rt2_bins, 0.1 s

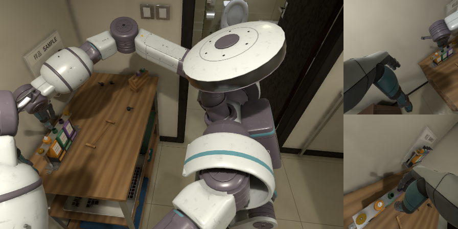R 841 -48 1049, 0 -1 -100, 55 -84 1, 45, tips 21 26 153, 33 90 155, 9 91 154. L 609 308 1307, 0 0 -100, -100 0 0, 119, tips 21 14 152, 30 -130 154, 6 -130 154. Base. Camera 157 497 1761, 14 -70 -70, -98 -20 1

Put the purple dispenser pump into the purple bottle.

0 122 110 127 128 128 137 160 128 128 128 128 128 128 128 128 128 128 128 128 128 128 128 0 128 128 128 128 128 128 128 128 128 128 128 128
